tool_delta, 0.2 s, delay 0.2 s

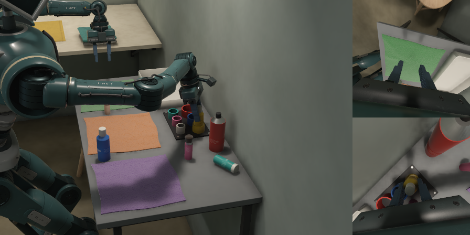R 95 877 1521, 25 96 -8, -27 -1 -96, 33. L -293 826 1896, 6 97 -25, 97 1 26, 42. Base. Camera 947, 1 50 86, 100 -2 0

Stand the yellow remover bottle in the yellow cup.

R500500500500500500515 L500500500 B500500500
